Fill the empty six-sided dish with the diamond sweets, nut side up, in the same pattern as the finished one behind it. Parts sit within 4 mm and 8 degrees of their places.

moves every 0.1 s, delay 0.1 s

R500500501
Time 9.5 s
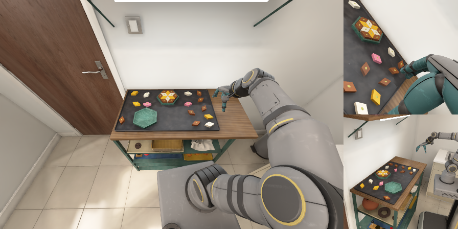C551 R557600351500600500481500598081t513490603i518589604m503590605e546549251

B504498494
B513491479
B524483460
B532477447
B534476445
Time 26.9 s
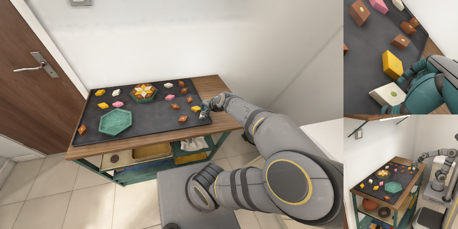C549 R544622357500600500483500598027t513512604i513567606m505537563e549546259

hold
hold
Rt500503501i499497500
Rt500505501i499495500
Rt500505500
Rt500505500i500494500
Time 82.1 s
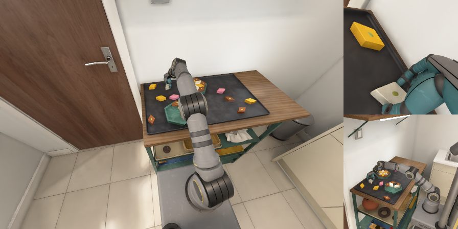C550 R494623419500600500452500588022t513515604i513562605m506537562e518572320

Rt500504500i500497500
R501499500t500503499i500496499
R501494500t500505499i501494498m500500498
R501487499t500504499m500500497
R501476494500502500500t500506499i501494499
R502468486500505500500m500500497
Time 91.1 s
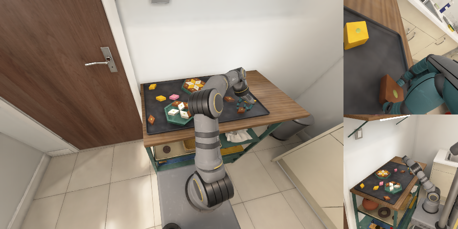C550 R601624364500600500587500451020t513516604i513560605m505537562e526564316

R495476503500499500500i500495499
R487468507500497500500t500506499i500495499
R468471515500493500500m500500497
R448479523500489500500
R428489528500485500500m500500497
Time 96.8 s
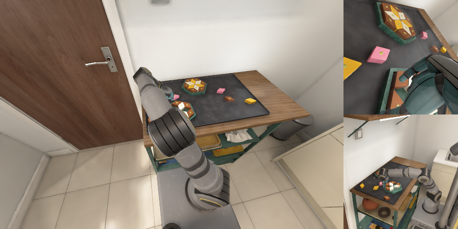C550 R492614373500600500588500547037t512505604i512573605m506536562e500555286

R476499545500462500500
R480500538500468500500
R486503527501477500500
R491505517501485500500
R496505509
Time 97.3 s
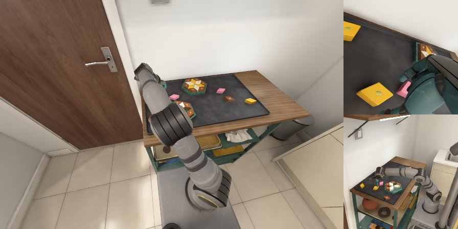C550 R484614388500600500560500580037t512505604i512573605m506536562e500558293

hold
hold
hold
hold
R500506500t500506500i500495500
R500513500
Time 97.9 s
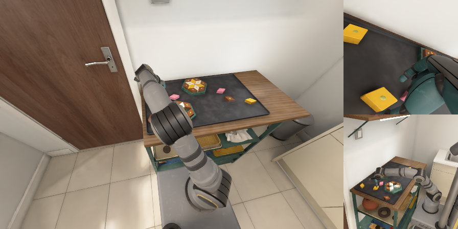C550 R484615390500600500557500582037t512505604i512573605m506536562e500559294

R500518500
R500520500t500505500i500495500
R500517501i500495500
R501513500t500504500i500495500
R501508500t500504500i500495500
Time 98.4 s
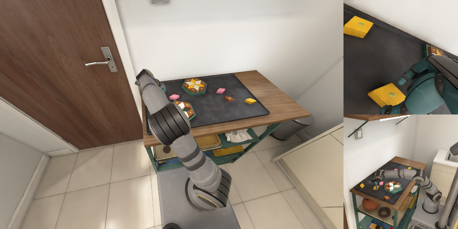C550 R483622390500600500557500582025t512513604i512565605m506536562e499560294

R501504500t500504500i500495500
Rt500504500i500495500
Rt500504500i500495500
Rt501500500i501499500
R501499500t500504499i501495499m500500499
R501495500t500505499i501494499m500500497
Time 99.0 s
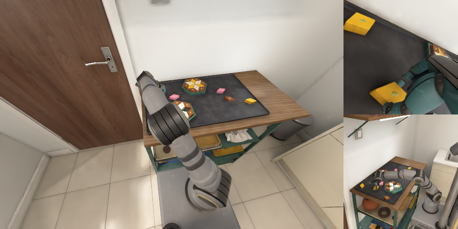C550 R483623390500600500557500582019t513516604i512560606m506536562e498560295

R501489500t500506499
R503478499500501500500m500500497
R506471496500504500500m500500497
R515471487500513500500
R525478476500523501500m500500498
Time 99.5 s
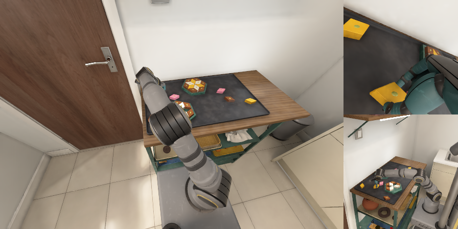C550 R484617389500600500558500581018t513517604i513559605m506537558e499559294

R535486466500532501500
R541493460500537500500
R542497459500539500500
R540499460499537499500
R534501465499533500500
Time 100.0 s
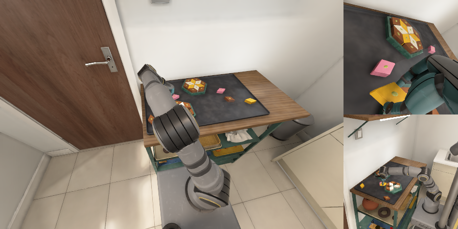C550 R497613376499600501586500551018t513517604i513559605m506537557e502555288

R527502471499526499500
R519505481499518500500
R511507489499511499500
R506506495
R503505498
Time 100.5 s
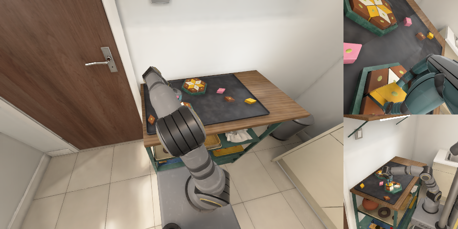C550 R505614367500600500597500525018t513517604i513559605m506537557e505552285

R502502499500501500500
hold
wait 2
R501501501
R501502501
R502505501
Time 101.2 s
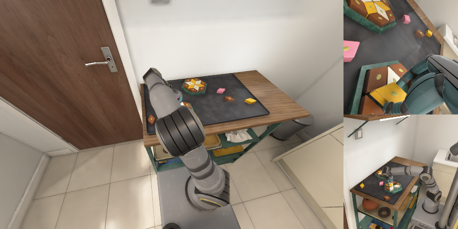C550 R506615367500600500597500523018t513517604i513559605m506537557e504553285

R501506500
R501508500
R501508500
hold
hold
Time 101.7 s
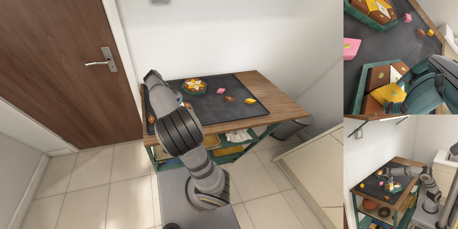C550 R506617367500600500597500523018t513517604i513559605m506537557e504553285

hold
hold
Rt501504500i500496499m500500499
Rt500501500i500499500
Rt500499500i500501500m500500501
Rt500499500i500502500m500500501
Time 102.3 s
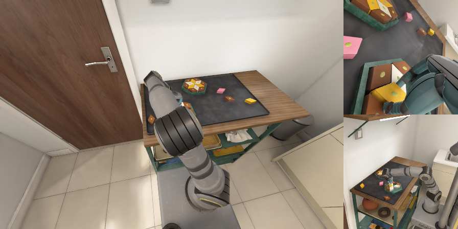C550 R506618367500600500597500523018t513517604i512559605m506537556e504553285

Rt500498500i500502500
Rt500497500i500503500
Rt500496500i500505500
Rt500498500i500505500m500500503
Rm500500504
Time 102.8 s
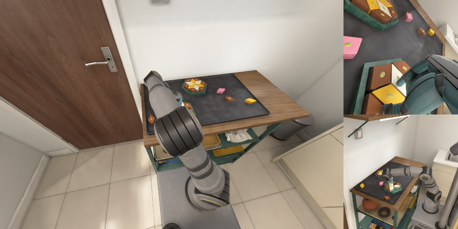C550 R506618367500600500597500523023t513514604i512563605m506537557e504553285

hold
Rm499500503
hold
hold
R501494501t500495500i500505500
R502488502500499500500t500492500i500507500
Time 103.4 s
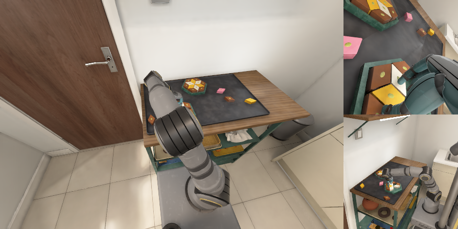C550 R506618367500600500597500523026t513513604i512566605m505536562e504553285

R512486507500497500500
R525488514500495500500
R542492522500492500500
R556496528500490500500e513497509
R571498532500487500500
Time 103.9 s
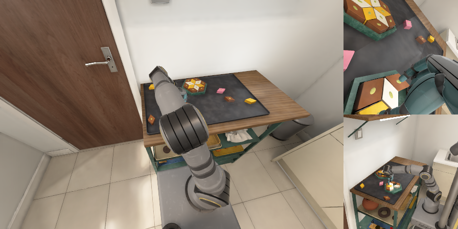C550 R513614371500600500596500528037t512505604i512573605m505536562e506552286

R582499533500486500500
R590499532500484500500
R595500529500484500500
R599500525501484500500
R601500520501484500500
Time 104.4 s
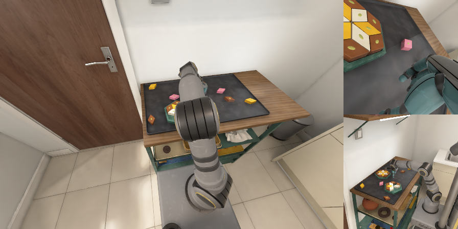C550 R544614383500600499589501546037t512505604i512573605m505536562e514551291

R604499515501484500500
R607499510501484499500
R609499505501484499500
R610499500501484499500
R605499495501485500500
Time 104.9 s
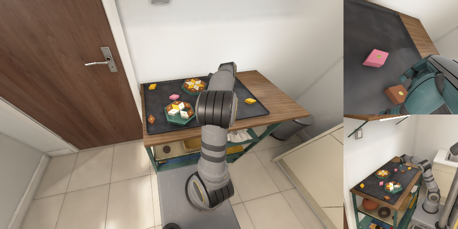C550 R583614387500600499577501563037t512505604i512573605m505536562e527552300

R598499492501486500500
R583500490501488500500
R568500489502490500500
R548503491501493500500
R531505494501495500500
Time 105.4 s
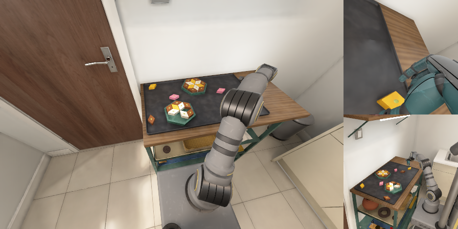C550 R616614384500600499566501575037t512505604i512573605m505536562e546557306

R516505497
hold
hold
hold
hold
hold
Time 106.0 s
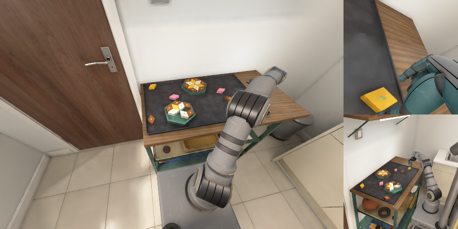C550 R622616383500600500563500577037t512505604i512573605m505536562e552559306

hold
R499500500
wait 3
R500506500t500504500i500498500
R500512500t500506500i500496500
R500518500
R500520500t500505500i500496500
R499518500t500504500i500495500
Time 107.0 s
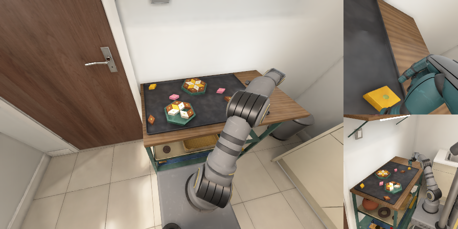C550 R622618383500600500563500577031t512509604i512570605m505536562e552559306

R499513500i500495500
R499508500t500504500i500495500
R500504500t500504500i500495500
Rt500504500i500494500
Rt500504500i500494500
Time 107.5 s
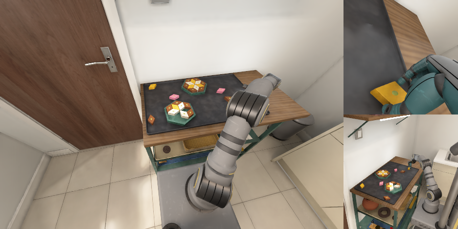C550 R621623383500600500563500577023t513515604i512564605m505536562e552560307

Rt500504500i500494500
R500499500t500500499i500498500
R500494500t500504499i501495499m500500499
R499487500t500505499i501494498m500500497
R493476501t501507500i501493499
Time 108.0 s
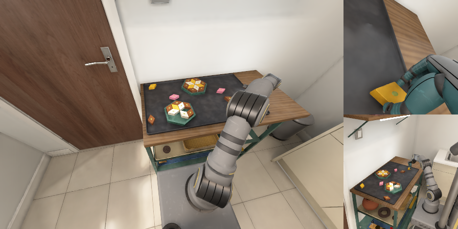C550 R622623383500600500563500577019t513516604i513559606m505536562e552560307

R484468502500499500500m500500497
R463471504500496500500i500495499m500500497
R442479505500494500500t500506499
R421489505500492500500
R408495502500491500500m500501498
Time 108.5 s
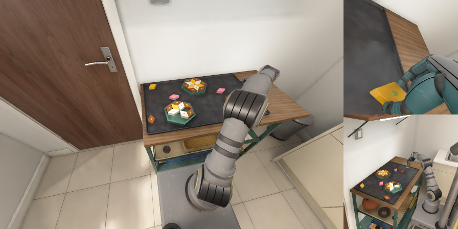C550 R610614384500600500561500580018t513517605i513559605m505536557e547556304

R402498498500490500500
R400499493500490500500
R401500488499489500500
R404500484499489501500
R406500480499489501500
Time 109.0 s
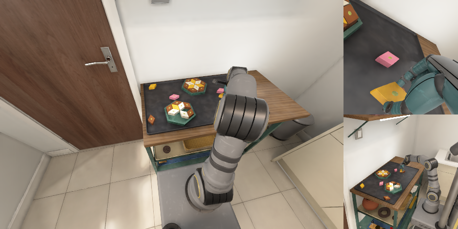C550 R574613382501600500550499587018t513518605i512559605m505537555e535547290

R409500476500490501500
R412500472500490500500
R416500468500490500500
R423500467500490500500
R432500467500491501500
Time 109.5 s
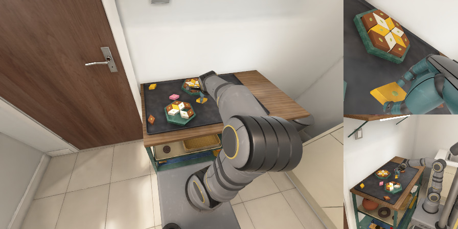C550 R540613373501600500538500593018t513518605i512559605m505537555e535544274

R444500471500492501500
R456501476499494501500
R470504483499496500500
R482507490499497500500
R492507495
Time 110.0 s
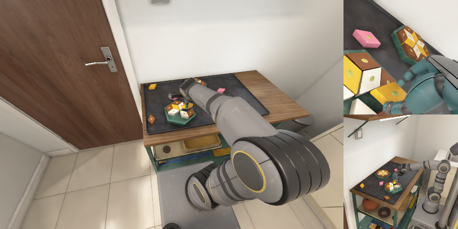C550 R521613363500600500529500596018t513518605i512559605m505537555e537544265

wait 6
R501500501
hold
hold
R501501501
R501503501500499500500
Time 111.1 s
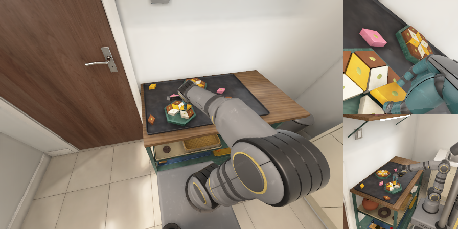C550 R520615362500600500528500596018t513518605i512559605m505537555e537544265

R501505501
R501507501
R500508501
R500509501
hold
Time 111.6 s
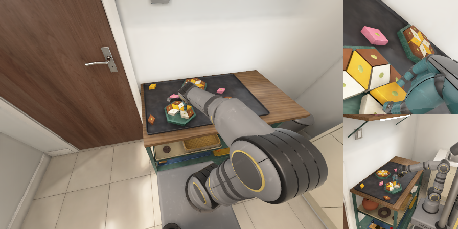C550 R520617362500600500527500596018t513518605i512559605m505537555e537544266

hold
hold
hold
Rt500504499i501496499
Rt500501500i500499500
Rt500499500i500501500
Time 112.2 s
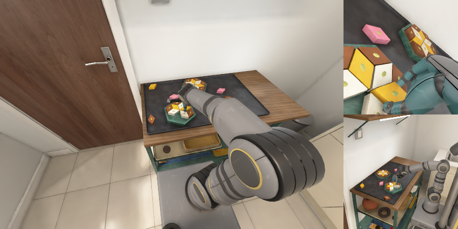C550 R520619363500600500527500596018t513517604i513559605m505537555e536544266

Rt500499500i500501500
Rt500498500i500502500
Rt500497500i500502500
Rt500495500i500505500m500500501
Rt500497500i500505500m500499504
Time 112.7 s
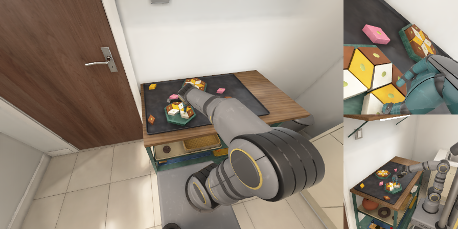C550 R520619363500600500527500596022t513515605i512562605m505537555e536544266

Rm500500505
Rm500500505
hold
Rm500500502
hold
hold
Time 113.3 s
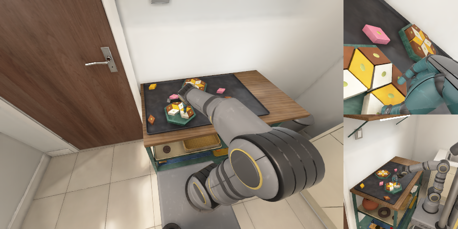C550 R520618363500600500527500596027t513512605i512566605m505537562e536544266

R501495500t500495500i500505500
R502489501t500493500i500507500
R509486507500499500500
R519486514500497500500
R533491523500495500500
R546495530500494500500
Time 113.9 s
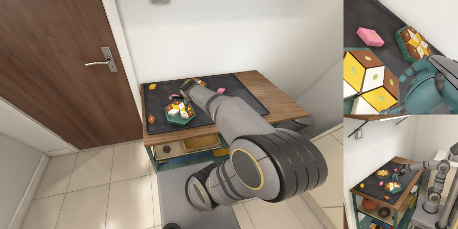C550 R523615365500600500526500597037t512506605i512573605m505537562e537544266

R558498534500492500500
R568500537500492500500
R576500536501491500500
R582499534501491499500
R586499530502490499500
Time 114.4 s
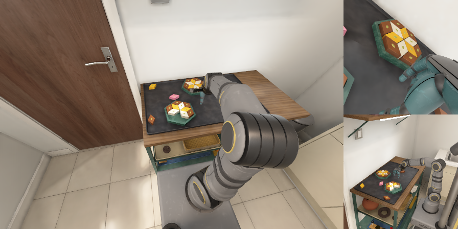C550 R545614377499600499516501599037t512505605i512573605m505537562e535544275

R588499527502490499500
R585499522502490500500
R580499517501491500500
R569500512501492500500
R557501507501494500500
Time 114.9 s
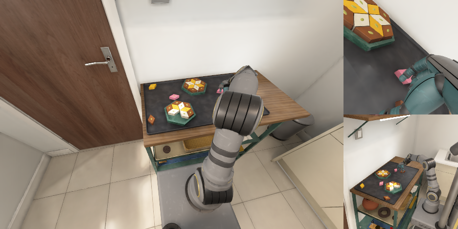C550 R577614386500600499505501600037t512505605i512573605m505537562e536549294

R541503504501496500500
R526505502
R513505501
R506503501500499499500
hold
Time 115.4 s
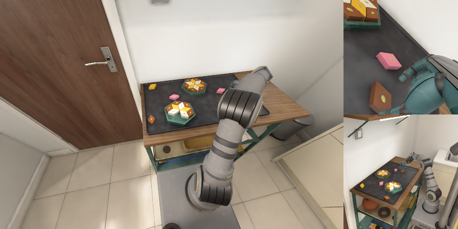C550 R590615387500600500500500600037t512505605i512573605m505537562e543554303

hold
R500500500500500500500
hold
R499501500t500503500i500497500
R499506500t500505500i500495500
R499513500
R500518500t500504500i500495500
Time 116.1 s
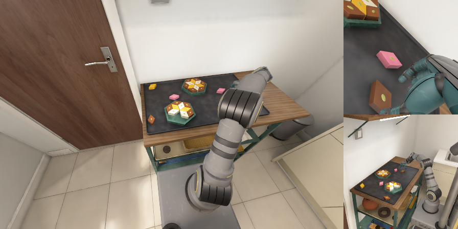C550 R590616387500600500500500600033t512508605i512570605m505537562e543554303

R500520500t500504500i500495500
R500517500t500504500i500495500e498503505
R500513500500501500500t500504500i500495500
R500509500t500504500i500495500
Rt500504500i500495500
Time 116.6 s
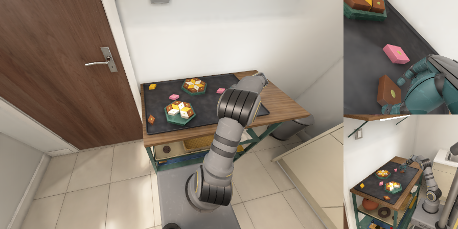C550 R590623387500600500500500600024t513514605i513563605m505537562e543555304

Rt500504500i500495500
Rt500504500i500495500
Rt500501500i500498500
R500499500t501505499i501494499m500500499
R500494500m500500497
R499487500t501507499i501493499
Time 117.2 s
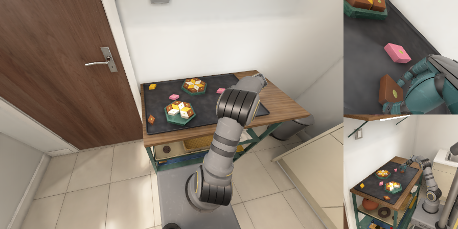C550 R590623387500600500500500600019t513517605i513559606m505537561e543556305

R494476500500499500500t500507499m500500497
R485469498500497500500m500500497
R464471495500492500500
R442479491500487500500t500506499m500500498
R422489484500482500500
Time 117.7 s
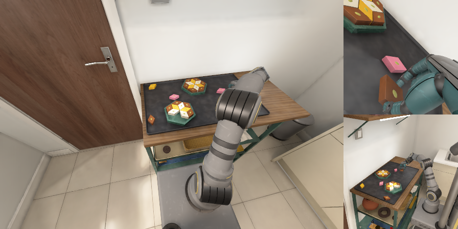C550 R585615386500600500496500600018t513517604i513559606m505537557e541553301

R411495478500479500500
R408498471500478500500
R409499465499477500500
R413500459499477500500
R418500454499477501500
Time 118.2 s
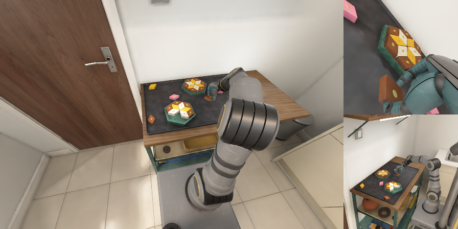C550 R552613377501600501470500595018t513517604i513559606m505537556e535546285

R424500449499477501500
R430500446499477501500
R439500446500478500500
R448500448500480500500
R459500454500483500500
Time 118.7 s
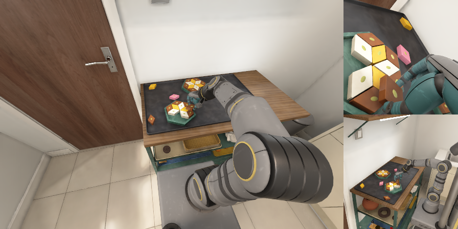C550 R525613358500600501444500583018t513517604i513559606m505537556e537544265

R469501462499486500500
R480505473499490500500
R489508484
R495507492499497501500
hold
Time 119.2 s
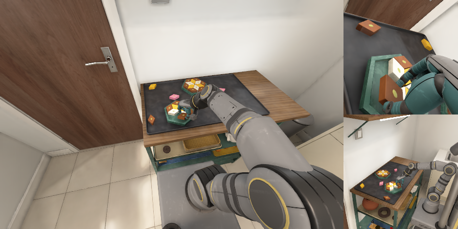C550 R515614346501600501432500573018t513518604i513559606m505537556e540546254

hold
hold
hold
R500502502500501500500
R500503502
R500506502500502500500
